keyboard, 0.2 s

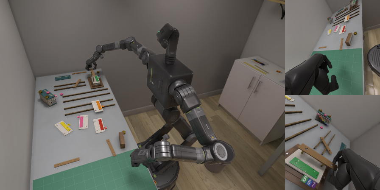R -425 901 1523, -1 100 -1, -91 -1 -41, 6, tips 17 32 106, 18 61 108, 7 45 63, -10 43 56, -22 42 51. L 40 845 533, 1 100 0, 89 -1 -45, 13, tips 17 -27 106, 17 -67 108, 6 -43 74, -10 -40 66, -21 -39 60. Base. Camera 1811, 4 61 80, 100 -6 0

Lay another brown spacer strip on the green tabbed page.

R> f2 s9 e1 x6
